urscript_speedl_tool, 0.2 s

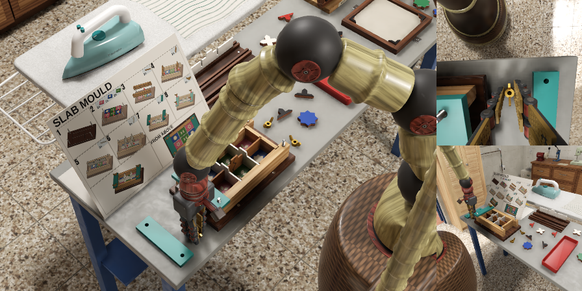R -58 1348 800, 0 100 0, -68 0 -73, 20. Base. Camera 2207, 0 78 62, 100 0 0

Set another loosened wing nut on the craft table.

speedl(in_tool([-0.001, -0.002, -0.001, 0.00, 0.00, 0.00]), a=5)
rq_move(194)
set_base([0.000, 0.000, 0.00])
